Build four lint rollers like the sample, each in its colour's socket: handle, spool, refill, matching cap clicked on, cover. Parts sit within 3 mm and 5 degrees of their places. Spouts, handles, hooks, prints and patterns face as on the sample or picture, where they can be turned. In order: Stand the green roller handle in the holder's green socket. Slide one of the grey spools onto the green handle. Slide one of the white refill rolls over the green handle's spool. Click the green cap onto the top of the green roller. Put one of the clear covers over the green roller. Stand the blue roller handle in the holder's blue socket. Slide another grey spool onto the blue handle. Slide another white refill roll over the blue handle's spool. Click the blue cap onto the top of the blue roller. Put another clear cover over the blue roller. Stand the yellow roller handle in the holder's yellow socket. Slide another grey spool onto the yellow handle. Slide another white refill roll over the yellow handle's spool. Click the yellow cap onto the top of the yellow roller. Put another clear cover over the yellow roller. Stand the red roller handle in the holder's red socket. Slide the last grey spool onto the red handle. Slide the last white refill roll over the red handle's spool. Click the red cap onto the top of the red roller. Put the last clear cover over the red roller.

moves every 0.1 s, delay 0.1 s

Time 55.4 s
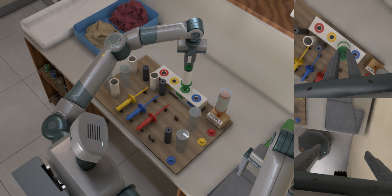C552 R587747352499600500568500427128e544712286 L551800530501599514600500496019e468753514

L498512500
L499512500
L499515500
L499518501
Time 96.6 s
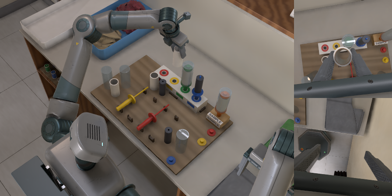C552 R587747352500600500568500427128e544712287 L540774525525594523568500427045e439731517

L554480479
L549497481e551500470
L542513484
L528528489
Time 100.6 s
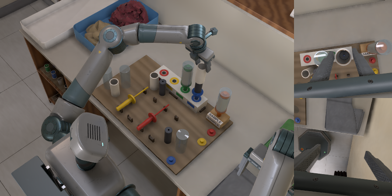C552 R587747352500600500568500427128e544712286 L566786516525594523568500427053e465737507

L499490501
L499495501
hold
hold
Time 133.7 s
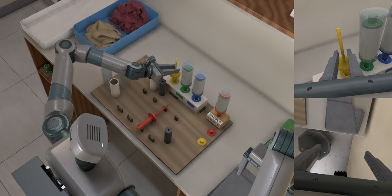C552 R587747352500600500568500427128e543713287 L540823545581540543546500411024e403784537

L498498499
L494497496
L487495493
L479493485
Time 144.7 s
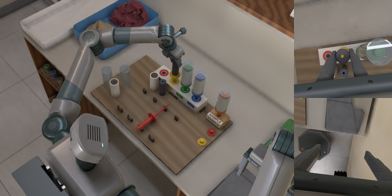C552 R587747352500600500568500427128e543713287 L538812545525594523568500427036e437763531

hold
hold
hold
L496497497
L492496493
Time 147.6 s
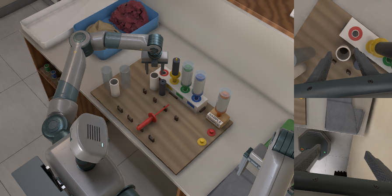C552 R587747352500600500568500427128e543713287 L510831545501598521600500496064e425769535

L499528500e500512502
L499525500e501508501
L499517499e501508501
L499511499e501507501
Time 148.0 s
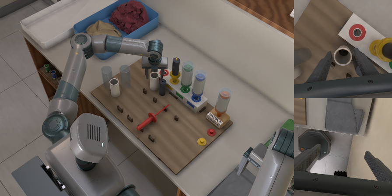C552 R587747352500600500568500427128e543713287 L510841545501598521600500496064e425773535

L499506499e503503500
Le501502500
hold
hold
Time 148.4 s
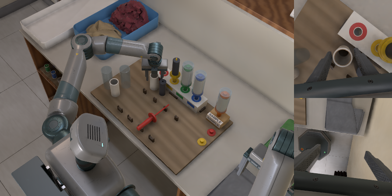C552 R587747352500600500568500427128e543713287 L510844545501598521600500496064e425775536

hold
L499499500500499500480
hold
hold
hold
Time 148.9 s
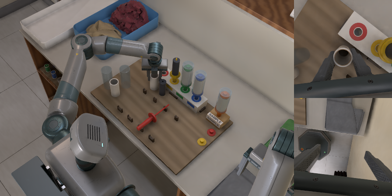C552 R587747352500600500568500427128e543713287 L510844545501598521600500497046e425775536

L499498499
L499492499
L499482500500501500500
L500466500500504500500
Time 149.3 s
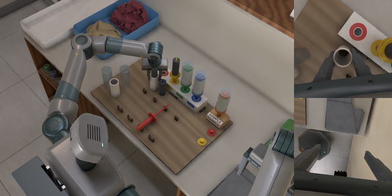C552 R587747352500600500568500427128e543713287 L510842545501598521600500497045e425774536

L500451500500508500500
L500439499500514500500
L500434499500518500500
L502432499500521500500e499470493
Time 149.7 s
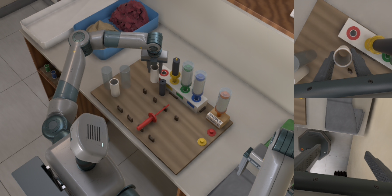C552 R587747352500600500568500427128e543713287 L511825545503598521599500485045e424768535

L506432499500522500500e504470491
L510432499500522500500e510471490
L515434499500522500500e517472488
L524437499500522500500e527472485
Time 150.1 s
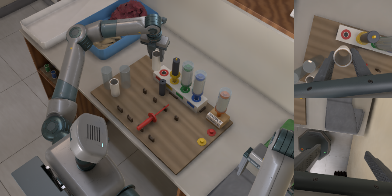C552 R587747352500600500568500427128e543713287 L513801545509598519591500458045e425757532

L533443498500522500500
L543454498501521500500
L548467498501520500500
L544486499501515500500
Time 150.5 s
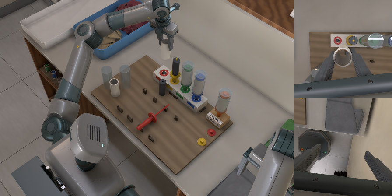C552 R587747352500600500568500427128e543713287 L526781545513598515576500435045e437748526

L535502500501510499500
L520513500
L508515500
L500510500
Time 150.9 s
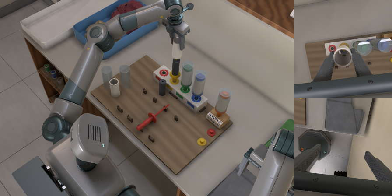C552 R588747352499600500568500427128e543713287 L538782545515598514568500427045e450747521

hold
hold
L499499500
hold
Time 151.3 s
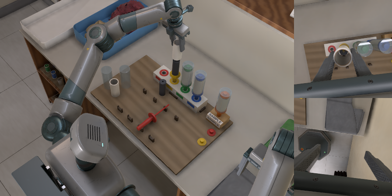C552 R587747352500600500568500427128e543713287 L538784545515598514568500427045e449748522

L499500500
L498505500
L498510500
L498513500
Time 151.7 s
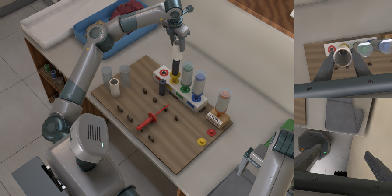C552 R587747352499600500568500427128e543713287 L538785545515598514568500427045e449749522

L498514500
L498514500
L498514500
L498514500
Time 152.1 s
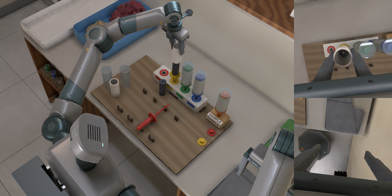C552 R587747352499600500568500427128e543713287 L538790545515598514568500427045e448751524

L499514500
L499511500
hold
hold
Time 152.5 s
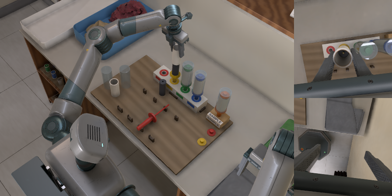C552 R587747352499600500568500427128e543713287 L538794545516598514568500427045e447754525

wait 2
L499500500500500500508
L499498500
L499493500
L500485501
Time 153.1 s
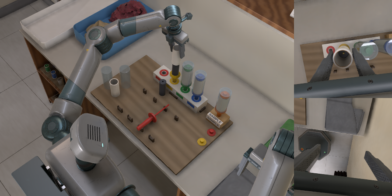C552 R587747352499600500568500427128e543713287 L538795545515598514568500427053e447754525

L501476502
L502470503
L502472503
L501479502
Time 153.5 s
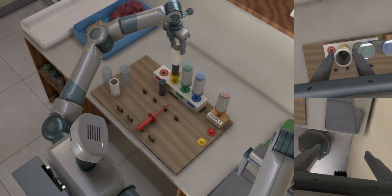C552 R587747352500600500568500427128e543713287 L539788546516598514568500427053e450750523

L500488501500500500500
hold
hold
hold
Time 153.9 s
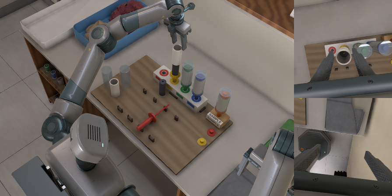C552 R587747352500600500568500427128e543713287 L540782546515598514568500427053e452748520

L498499500500500500484
hold
hold
L499500500
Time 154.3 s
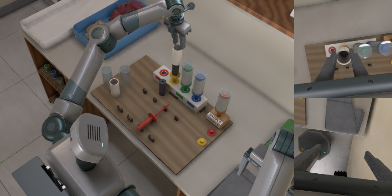C552 R587747352499600500568500427128e543713287 L540782546515598514568500427037e452748520

L499502500
L499506500
L498515500
L498525500
L498536500
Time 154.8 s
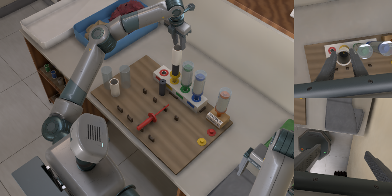C552 R587747352499600500568500427128e543713287 L540784546515598514568500427037e451749521

L499542501
L499542501
L498536500e494516508
L498527500
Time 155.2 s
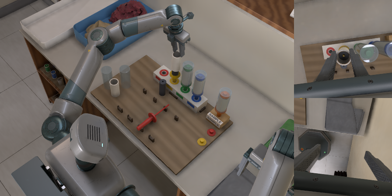C552 R587747352499600500568500427128e544713287 L540797546515598514568500427037e449755525

L498519500
L498512500
hold
hold
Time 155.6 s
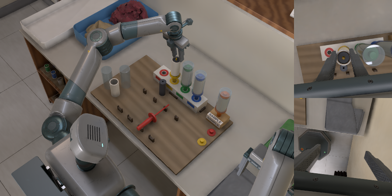C552 R587747352500600500568500427128e543713287 L540804546515598514568500427037e447758526

L499502500
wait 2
L498495500
L498486500
L499471497
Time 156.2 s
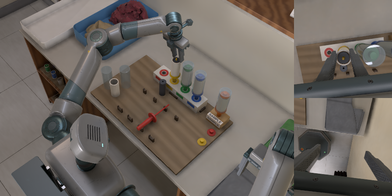C552 R587747352500600500568500427128e543713287 L540804546515598514568500427037e447759526

L499459491
L500461477
L501472463
L501490451501500500500
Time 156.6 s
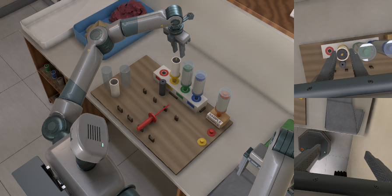C552 R587747352500600500568500427128e543713287 L540793543515598514568500427037e449753524

L502504444501500499500
L502517440
L502524440
L504528441
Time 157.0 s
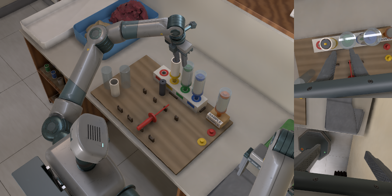C552 R587747352499600500568500427128e543713287 L541792524516597516568500427037e449751523

L506529442500500499500e516505495
L509531443e519505493
L510531445
L514532446
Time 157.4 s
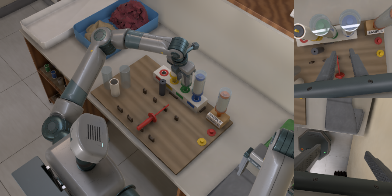C552 R587747352499600500568500427128e543713287 L544803503517597517568500427037e454752521

L518532448500501499500
L521534450
L524534451
L527534454500500499500
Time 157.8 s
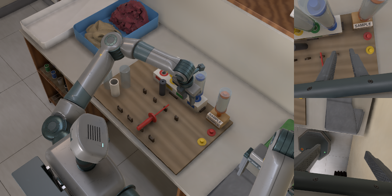C552 R587747352499600500568500427128e543713287 L551815484518597517568500427037e466756516

L529535455
L529537458
L527539461500500499500
L522540469
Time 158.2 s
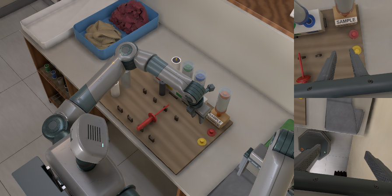C552 R587747352500600500568500427128e543713287 L562828468518597517568501427037e481762507

L516538477
L508531487
L503520494
L500510499
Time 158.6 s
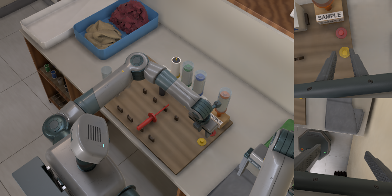C552 R587747352499600500568500427128e543713287 L569842458518597517568500427037e490770500

L499503500
hold
hold
L499507500501500499500
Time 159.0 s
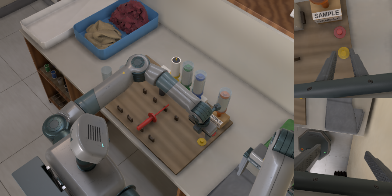C552 R587747352500600500568500427128e543713287 L569845458518597517568500427037e491772500

L499515500
L498524500
L499528500
L498524500
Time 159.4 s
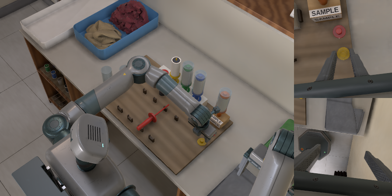C552 R587747352499600500568500427128e543713287 L569851458519597518568500427037e491775500

L499517500
L499508500
hold
hold
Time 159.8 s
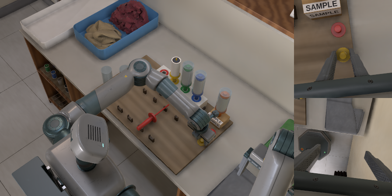C552 R587747352499600500568500427128e543713287 L569857458519596518568500427037e492779500

L498499500500500500463
hold
hold
hold
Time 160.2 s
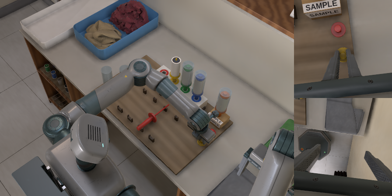C552 R587747352499600500568500427128e543713287 L569857458519597518568500427018e492779500

L499498500
L499492500
L499484500e499488499
L498469501
L496456502
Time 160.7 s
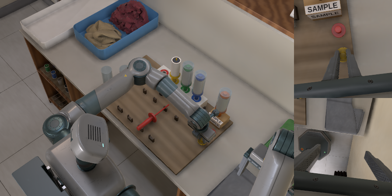C552 R587747352499600500568500427128e543713287 L569854458519596518568500427018e491777500

L493445506
L490440510
L485440517
L480442522
